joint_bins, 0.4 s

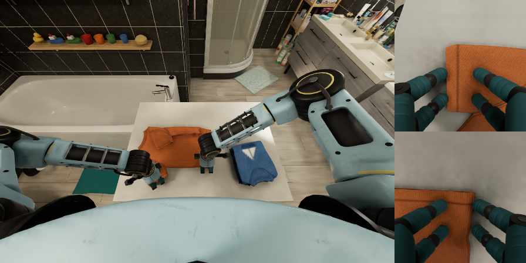R joints 87 13 -130 111 69 -54 -76, 304 -40 19, 0 0 -100, -100 -3 0, 29, tips 19 -23 131, 19 22 131, -19 22 131, -19 -23 131. L joints 71 58 -125 134 -136 64 122, 241 190 20, -1 0 -100, 85 52 -1, 29, tips 19 23 131, 19 -23 131, -19 -23 131, -19 23 131. Torso joints 811. Base. Head 0 60. Camera 120 1 654, 50 0 -87, 0 -100 0

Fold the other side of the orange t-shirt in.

126 127 127 125 127 129 128 67 128 128 128 128 128 128 128 128 128 128 128 128 126 126 128 126 127 127 129 67 128 128 128 128 128 128 128 128 128 128 128 128 128 128 128 128 128 128
